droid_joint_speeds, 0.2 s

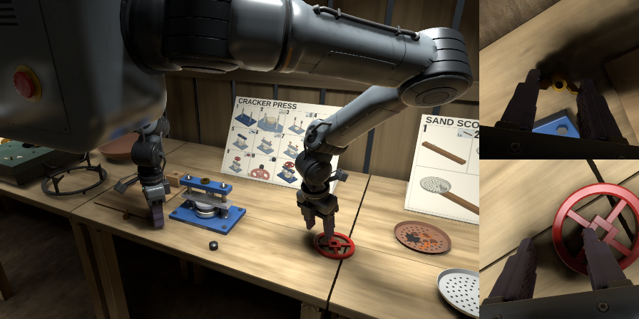R joints 74 58 -120 106 -43 -32 -26, 405 -346 38, 23 -10 -97, -40 -92 0, 50. L joints 66 25 -116 109 -62 -31 130, 285 105 23, 0 0 -100, 65 76 0, 41. Torso joints 765. Base. Camera -368 -486 595, 82 40 -42, 43 -90 -2

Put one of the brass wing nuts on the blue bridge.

[0.00, 0.00, 0.00, 0.00, 0.00, 0.00, 0.00, 0.47, 0.00, 0.00, 0.00, 0.00, 0.00, 0.00, 0.00, 0.98, 0.000, 0.000, 0.000, 0.00]
